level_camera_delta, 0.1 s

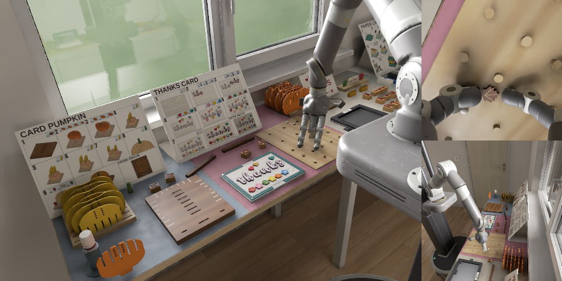R 352 690 1154, -2 100 -3, -43 -4 -90, 25, tips 0 -25 157, 30 125 157, 0 23 160, -30 123 159. Base. Camera 701, -5 51 86, 99 10 0

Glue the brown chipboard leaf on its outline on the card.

R500500500500500500490t500504501i500500500m500496500r500502498 B500500500
